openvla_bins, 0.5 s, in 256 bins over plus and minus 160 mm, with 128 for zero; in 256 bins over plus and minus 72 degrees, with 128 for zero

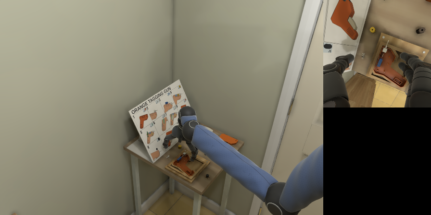R 92 220 1447, -8 72 69, 92 32 -23, 126, tips 0 -76 177, 15 73 178, -15 74 179. Base. Camera 1056, -1 -83 -56

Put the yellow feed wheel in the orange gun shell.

130 114 146 125 100 98 158 128 138 128 128 115 128 128 114 128 128 128 128
